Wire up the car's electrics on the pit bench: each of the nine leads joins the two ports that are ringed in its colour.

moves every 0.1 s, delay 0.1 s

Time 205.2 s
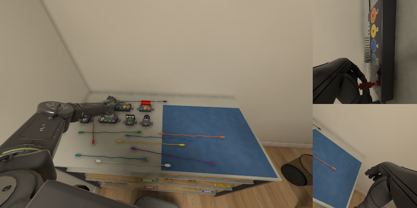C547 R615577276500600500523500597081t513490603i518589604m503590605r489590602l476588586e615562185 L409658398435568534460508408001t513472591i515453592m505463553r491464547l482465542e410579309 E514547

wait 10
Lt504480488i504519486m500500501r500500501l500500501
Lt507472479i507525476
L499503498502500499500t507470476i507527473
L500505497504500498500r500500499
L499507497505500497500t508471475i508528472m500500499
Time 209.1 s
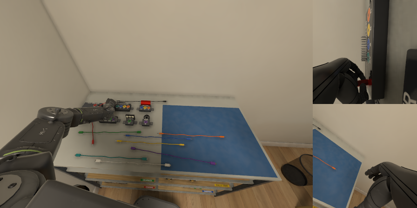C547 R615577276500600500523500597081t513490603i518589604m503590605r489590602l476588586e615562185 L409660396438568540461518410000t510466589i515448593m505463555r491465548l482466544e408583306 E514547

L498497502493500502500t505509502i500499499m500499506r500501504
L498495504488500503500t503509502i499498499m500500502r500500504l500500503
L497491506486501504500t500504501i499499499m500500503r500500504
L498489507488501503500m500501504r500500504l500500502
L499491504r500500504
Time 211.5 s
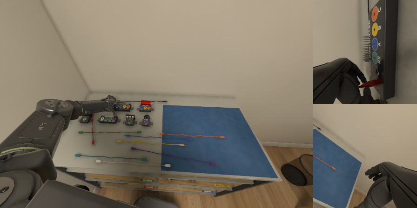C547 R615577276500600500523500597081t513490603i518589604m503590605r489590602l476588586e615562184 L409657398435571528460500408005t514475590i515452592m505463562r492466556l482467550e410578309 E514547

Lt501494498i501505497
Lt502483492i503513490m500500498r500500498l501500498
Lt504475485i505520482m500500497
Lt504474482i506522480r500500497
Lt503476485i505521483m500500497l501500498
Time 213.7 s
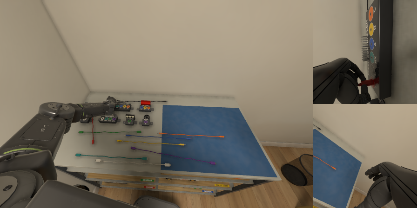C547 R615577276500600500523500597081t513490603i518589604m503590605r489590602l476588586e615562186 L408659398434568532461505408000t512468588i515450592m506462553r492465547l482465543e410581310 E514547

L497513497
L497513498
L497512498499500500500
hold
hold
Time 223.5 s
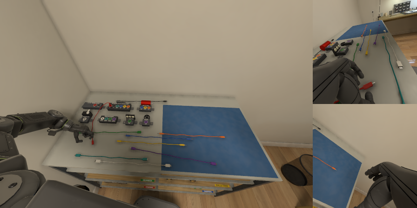C547 R616576276500600500523500597081t513490603i518589604m503590605r489590602l476588586e615562185 L397657325518589458408500461020t514483590i514438591m505463562r492466556l482467550e383569286 E514547

hold
hold
hold
hold
L501499500
hold
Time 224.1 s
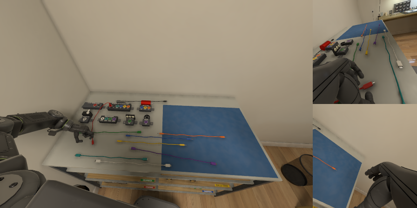C547 R616576276500600500523500597081t513490603i518589604m503590605r489590602l476588586e615562185 L397657326517589458408500461020t514483590i514438591m505463562r492466556l482467550e383569286 E514547

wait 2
L508508502t500497500i500503500
L515517505501499500500t501495500i501505500e507517504
L517524506e511523505
L512524504t500497500i500503500e511524503
L507517501t500498500
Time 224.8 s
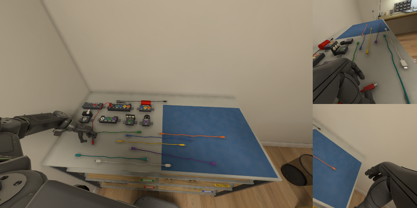C547 R616577276500600500523500597081t513490603i518589604m503590605r489590602l476588586e615562185 L402664328518589458408500460013t514479590i514443591m505463562r492466556l482467550e386576288 E514547

Lt499500499i500503499
L500502499500500500500t500501500i500501500
L500500499t500499499i500503499
Lt501494498i501506498m500500498r500500498l500500498
Lt500499500i500499500m500500501r499500500l500501500
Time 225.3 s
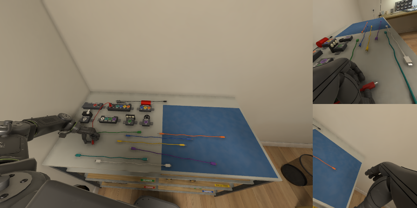C547 R616576276500600500523500597081t513490603i518589604m503590605r489590602l476588586e615562185 L402666328518589458408500460009t514477589i515446591m505463562r492466555l482467550e387578288 E514547

L500501499t500501501m500500501l500500501
L500503499r500500501l500500501
L500505499
L500506499
L500506499
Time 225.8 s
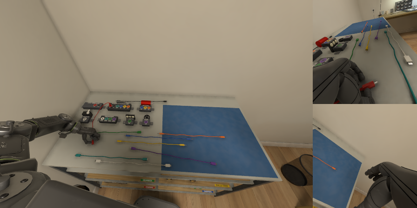C547 R616576276500600500523500597081t513490603i518589604m503590605r489590602l476588586e615562185 L402668328518589458408500460012t514477590i514443591m505463562r492466556l482467550e388579289 E514547

L500507499
L500499499
hold
Li500500501
hold
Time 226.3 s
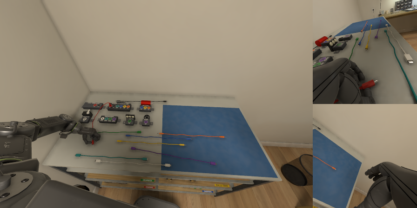C547 R616577276500600500523500597081t513490603i518589604m503590605r489590602l476588586e615562185 L402668328518589458408500460012t515477590i515443591m505463562r492466556l482467550e388580289 E514547

hold
hold
Lt500497500i500503500
L500500499t500495500i500505500
Li500505500
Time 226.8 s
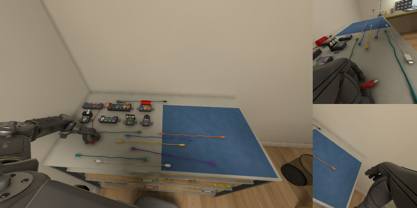C547 R616577276500600500523500597081t513490603i518589604m503590605r489590602l476588586e615562185 L402668328518589458408500460007t515474590i515447592m505463562r492466556l482467550e388580289 E514547

Li500505500
L500501499i501505500
Lt500499500i501505500
L500500499t500498500i501505500
Lt500501499i500501499
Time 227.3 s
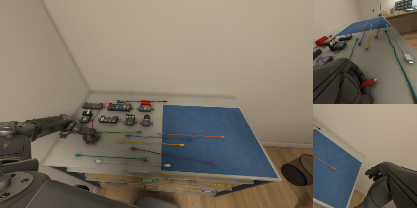C547 R616577276500600500523500597081t513490603i518589604m503590605r489590602l476588586e615562185 L402668328518589458408500460003t515473591i516452592m505463562r492466556l482467550e388580289 E514547

Lt500498499i500503498m500500498r500500498l500500498
Lm500500497l501500498
L500500499r500500497
Lm500500497l501500498
L500501499r500500498
Lm500500498
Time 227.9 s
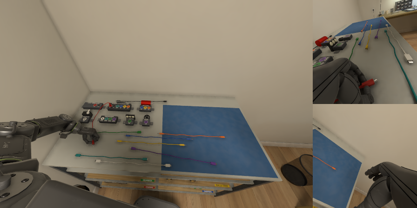C547 R616577276500600500523500597081t513490603i518589604m503590605r489590602l476588586e615562185 L402668328518589458408500460002t515473590i515453591m505463559r492466553l483467547e389580289 E514547

L500500499
hold
Lt500497499i501503499m500500499r500499499l500499499
Li501504499r500499498
Lt500496499m500500498l500499499
Lt500495499i500505498r500499498l500499498
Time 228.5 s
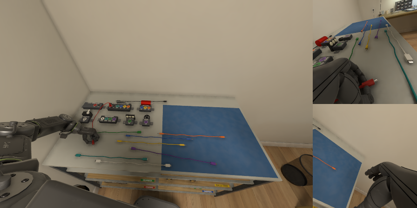C547 R616577276500600500523500597081t513490603i518589604m503590605r489590602l476588586e615562185 L402668328518589458408500460002t515473590i516453591m505463556r492465550l482466546e389580289 E514547

Lm500500498
Lm500499498r500499498
Ll500500499
L500493498502498502500t501492497i502508496
L500480498506495506500t501487494i502512493
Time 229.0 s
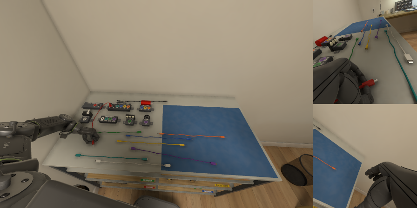C547 R616577276500600500523500597081t513490603i518589604m503590605r489590602l476588586e615562185 L402667328517590459409499459002t515472590i516454592m505462554r492464548l482465544e388579288 E514547

L500464498511492510500t501488494i502511493
L501453497514490513500t501493497i500507496m500500499r499499499
L502449496515490514500t501494498i499506497l500499499
L503449496515490514500t502493497i501507496
L503454497514491512500t502491496i502508495
